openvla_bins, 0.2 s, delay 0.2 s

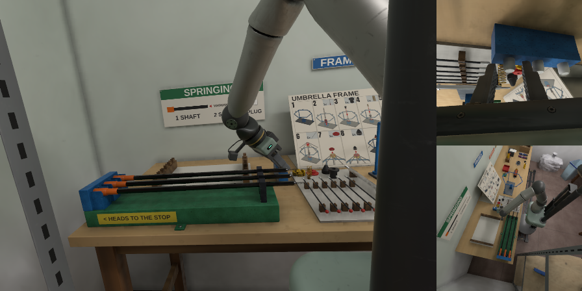R 202 63 713, 69 65 32, -25 -19 95, 32. Camera 289, -9 -97 -22

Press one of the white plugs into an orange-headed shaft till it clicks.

128 128 128 128 128 128 0
